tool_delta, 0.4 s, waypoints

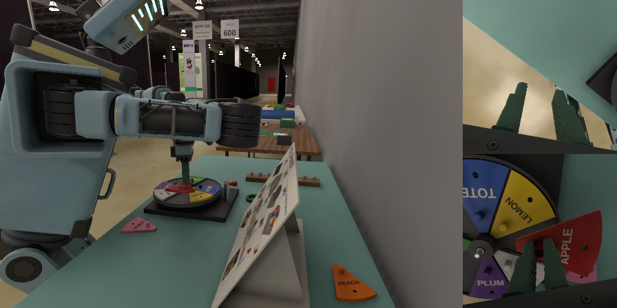R -154 303 786, -1 100 -5, 8 -5 -100, 10. L -253 270 1142, 0 100 -1, 22 -1 -98, 32. Base. Camera 433, 0 27 96, 100 0 0

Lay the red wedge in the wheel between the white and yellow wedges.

R482460538501499506490 L500500501 B500500501
